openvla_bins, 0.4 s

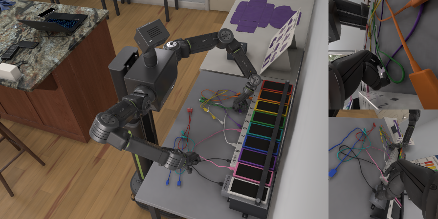R 131 258 1428, 42 72 55, 39 -69 61, 16, tips 14 19 91, 14 59 92, 6 37 62, -8 34 55, -18 33 50. L 438 15 1841, 14 97 19, 99 -12 -11, 4, tips 15 -27 90, 15 -51 91, 6 -37 55, -8 -33 50, -18 -33 45. Base. Camera 1370, -11 -69 -71

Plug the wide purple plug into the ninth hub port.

128 128 128 128 128 128 51 128 128 128 128 128 128 128 128 128 128 128 128 128 128 128 119 134 118 128 126 130 0 128 128 128 128 128 128 128 127 127 128 127 128 128 127 127 128 128 128
